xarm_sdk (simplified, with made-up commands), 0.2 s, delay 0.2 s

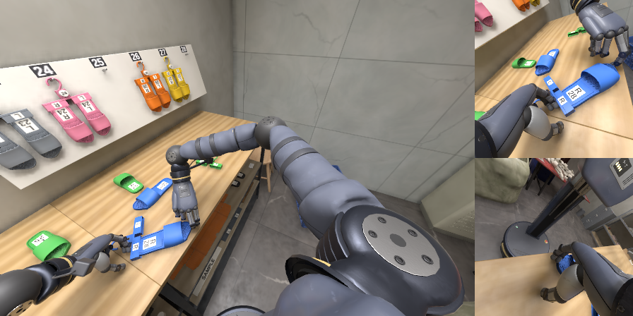R 461 -113 15, 2 9 -100, -96 28 0, 63, tips 15 8 125, 24 85 125, 9 85 125, -10 40 66, -22 39 60. L 457 108 17, -12 -24 -96, -90 43 0, 29, tips 15 -24 124, 22 -66 124, 6 -70 125, -10 -40 66, -21 -39 59. Base. Head -38 40. Camera 116 -53 542, 61 -47 -64, -61 -79 0
right.set_servo_cartesian([460.8, -113.2, 15.3, 179.9, 5.5, -106.4])
right.set_gripper_position(554)
right.move_thumb(14.9, 7.8, 124.6)
right.move_index(24.4, 85.3, 125.4)
right.move_middle(8.6, 85.5, 125.3)
right.move_ring(-10.0, 40.3, 66.1)
right.move_little(-21.5, 38.8, 59.6)
left.set_servo_cartesian([457.2, 108.2, 17.3, -179.9, -15.7, -115.5])
left.set_gripper_position(254)
left.move_thumb(14.9, -24.3, 124.4)
left.move_index(22.3, -66.4, 124.4)
left.move_middle(6.3, -69.7, 125.1)
left.move_ring(-9.7, -40.4, 66.3)
left.move_little(-21.4, -38.9, 59.3)
base.move(0.0, 0.0, 0.0)
head.move(-37.9, 39.9)

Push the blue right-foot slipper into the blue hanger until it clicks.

right.set_servo_cartesian([469.8, -85.7, 13.9, 180.2, 5.9, -106.8])
right.set_gripper_position(550)
right.move_thumb(14.8, 7.9, 124.6)
right.move_index(23.9, 84.2, 125.6)
right.move_middle(5.6, 85.1, 125.2)
right.move_ring(-10.0, 40.2, 65.3)
right.move_little(-21.3, 38.8, 59.6)
left.set_servo_cartesian([456.3, 105.9, 16.9, -180.0, -16.0, -115.8])
left.set_gripper_position(276)
left.move_thumb(15.0, -24.7, 124.3)
left.move_index(24.2, -71.6, 125.9)
left.move_middle(7.0, -69.7, 125.2)
left.move_ring(-9.8, -40.5, 66.4)
left.move_little(-21.2, -38.9, 59.2)
